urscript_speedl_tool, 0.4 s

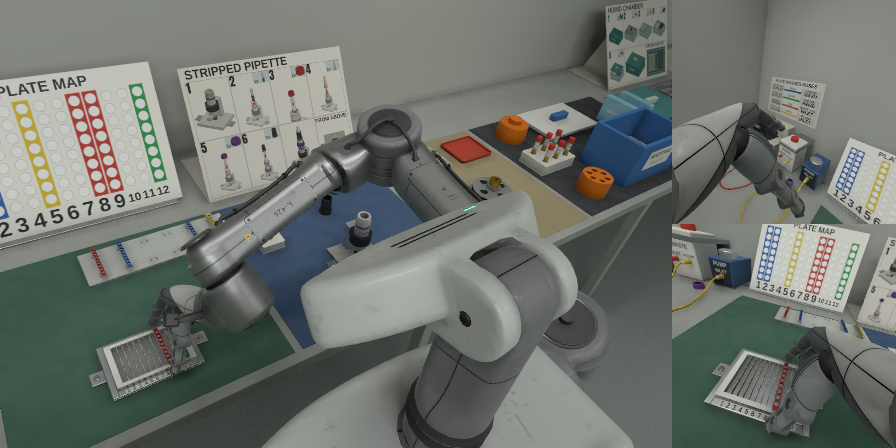R -208 735 519, -35 92 -20, -49 0 87, 65, tips 10 -4 133, 16 107 135, 7 47 80, -11 44 71. L -422 374 372, -28 62 73, 95 31 9, 104, tips 9 10 133, 25 -112 135, 6 -113 135, -11 -113 131. Base. Camera 765, 7 65 76, 99 -11 0

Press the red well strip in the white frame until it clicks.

speedl(in_tool([0.013, -0.013, -0.032, 0.08, -0.07, 0.02]), a=5) # right
rq_move(96) # right
set_thumb([0.000, 0.000, 0.000]) # right
set_index([0.000, 0.000, 0.000]) # right
set_middle([0.000, 0.000, 0.000]) # right
set_ring([0.000, 0.000, 0.000]) # right
speedl(in_tool([0.000, 0.000, 0.000, 0.00, 0.00, 0.00]), a=5) # left
rq_move(0) # left
set_thumb([0.000, 0.000, 0.000]) # left
set_index([0.000, 0.000, 0.000]) # left
set_middle([0.000, 0.000, 0.000]) # left
set_ring([0.000, 0.000, 0.000]) # left
set_base([0.000, 0.000, 0.000])
